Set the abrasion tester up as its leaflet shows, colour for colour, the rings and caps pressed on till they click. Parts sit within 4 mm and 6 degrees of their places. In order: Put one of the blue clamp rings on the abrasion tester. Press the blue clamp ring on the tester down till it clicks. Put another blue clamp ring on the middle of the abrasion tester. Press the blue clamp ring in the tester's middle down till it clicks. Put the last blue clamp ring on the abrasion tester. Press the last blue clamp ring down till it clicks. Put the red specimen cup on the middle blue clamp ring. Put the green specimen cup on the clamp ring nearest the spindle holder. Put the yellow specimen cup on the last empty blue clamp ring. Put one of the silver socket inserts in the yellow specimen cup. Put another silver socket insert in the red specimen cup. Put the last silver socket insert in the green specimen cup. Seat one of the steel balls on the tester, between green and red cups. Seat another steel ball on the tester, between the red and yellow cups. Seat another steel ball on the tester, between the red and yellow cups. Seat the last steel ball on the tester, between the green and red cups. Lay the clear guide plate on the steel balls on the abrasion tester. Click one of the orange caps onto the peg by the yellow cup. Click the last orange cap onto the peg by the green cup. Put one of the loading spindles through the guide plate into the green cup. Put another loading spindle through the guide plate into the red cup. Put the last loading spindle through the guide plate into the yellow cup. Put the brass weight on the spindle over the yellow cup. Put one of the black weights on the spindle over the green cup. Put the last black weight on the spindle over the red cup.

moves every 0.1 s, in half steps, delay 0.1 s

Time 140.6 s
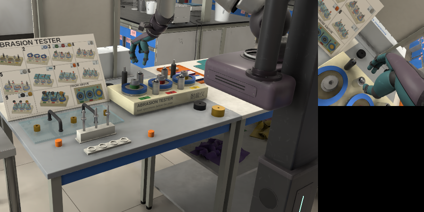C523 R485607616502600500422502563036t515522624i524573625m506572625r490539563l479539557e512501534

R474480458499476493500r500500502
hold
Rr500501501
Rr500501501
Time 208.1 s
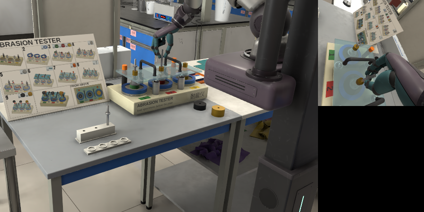C523 R509602616500600498400500499010t515532624i524557626m506558625r489543556l478542551e528495554

R503528499
R503516499
hold
hold
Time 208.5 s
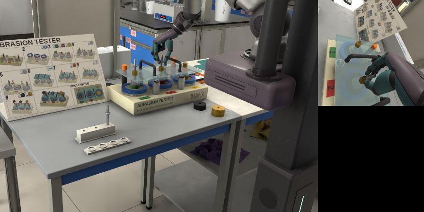C523 R509606616500600499400500499010t515532624i524557626m506558625r489543556l478542551e528497555

hold
Rt501510497i499493497m500496498
R503498499t500503499i500498499m500499499
R503496499t500499500i500501500m500501500
R503492499t500497500i500504500m500503500
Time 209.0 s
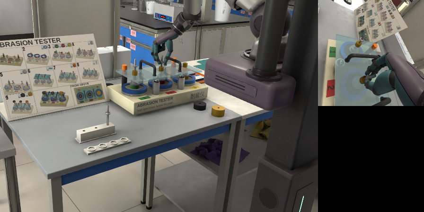C523 R509606616500600499400500499010t514532624i524556625m506558625r489543556l478542551e528497555

R503476499t500495500i500505500m500505500
R502456496t501485500i500517499m500517500r500498503l501498502
R498428490500496500500t501489500m500514500r501497504l501498505
R492412479500490500500t500494500i499510500m500509500r500499505l500499504
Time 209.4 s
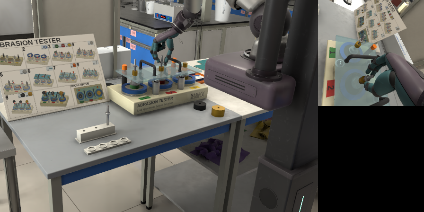C523 R509603616499600499400499499032t515522624i524568625m506570625r490542558l478540552e528494553

R476424448500482500500i500503500r500500503l500499503
R459452417500476500500t500501500r500500502l500500502
R445488391500470500500r500500502
R438514382500470500500r500500502l501500502
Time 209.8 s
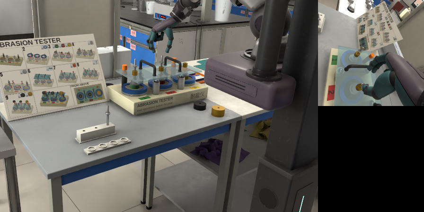C523 R505592608500600499401499490040t515519624i524574625m506574625r490541562l478539556e529487544

R437530377500470500500r500500502
R436538375500470500500r500500502l500500502
R438540375502470501500r500500502l500500502
R436542375502468501500
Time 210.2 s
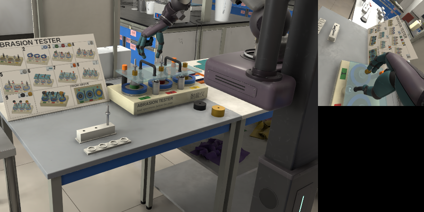C523 R495597589500600499404500474040t515519624i524574625m506574625r490541564l478539559e525485536

R438542375500470500500r500499501
R438542375500470500500e468510449
R438540375500470500500
R437540377500470500500
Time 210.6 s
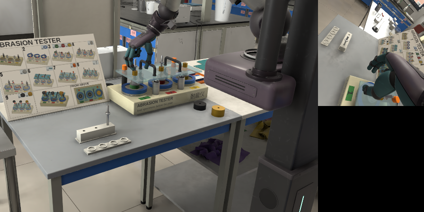C523 R486603573500600500408500460040t515519624i524574625m506574625r490540566l479539560e522485530

R438540375500470500500
R437542377500470500500
R438540375499470502500
R438540380501470503500
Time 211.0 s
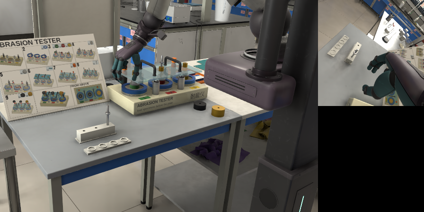C523 R474610552501600500417500444040t515519624i524574625m506574625r490540566l479539560e516489521

R444538387502472501500
R449536400502474501500
R462538421500480500500
R474538443499484502500
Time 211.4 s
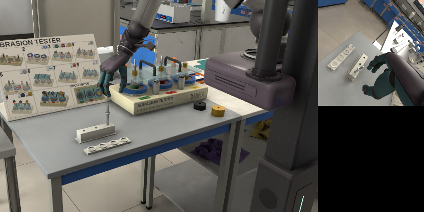C523 R465616534500600501426501432040t515519624i524574625m506574625r490540566l479539560e512493515

R486530466499490502500
hold
hold
hold
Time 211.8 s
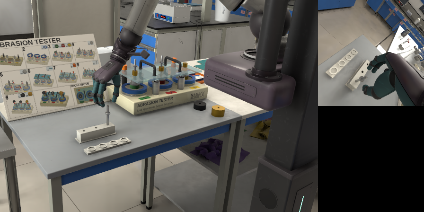C523 R462621529500600500430500428040t515519624i524574625m506574625r490540566l479539560e510495514

hold
R503514499500498500500t500505500i500496500m500496500
R503530497
R503542497i500496500m500496500
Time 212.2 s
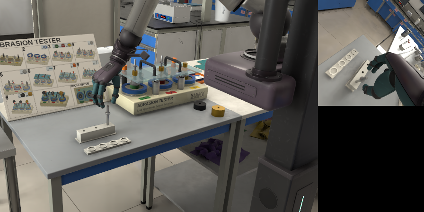C523 R462622529500600500431500428034t515523624i524572625m506571625r490540566l479539560e509497514

R503544497t500504500i500496500m500496500
R504536500i500496500m500496500
R504526500t500504500i500496500m500496500
R504516500498500499500t500504500i500496500m500496500
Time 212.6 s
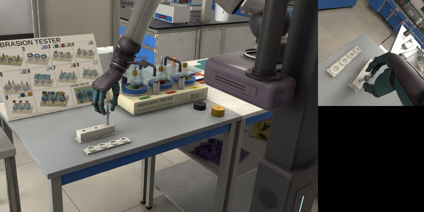C523 R462629529500600500431500428025t515527624i524567625m506567625r490540566l479539560e506501516

Rt500504500i500496500m500496500
Rt500504500i500496500m500496500
R503500499t500504500i500496500m500496500
Rt500504500i500496500m500496500
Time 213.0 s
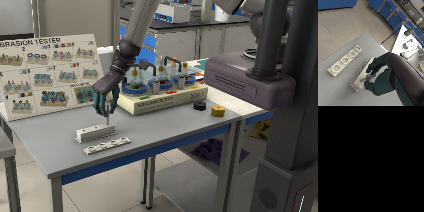C523 R462630528500600500431500428015t515532624i524562625m506562625r490540566l479539560e506502516

Rt500504500i500496500m500495500
Rt500499500i500495500m500495500
Rt500504498i499499499m500499499
Rt501511497i499498499m500498498r500501498l500500498
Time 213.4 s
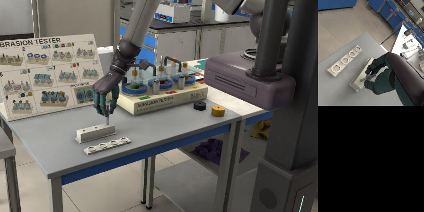C523 R462630528500600500431500428012t515531625i524558625m506558625r490540566l479539560e506502516

Rt501517495i499497498m500497497r500500497l501500497
Ri499494498m500495497r500500497
Rt501512496i499492498m499493497r500500497l501501497
Rr500500497
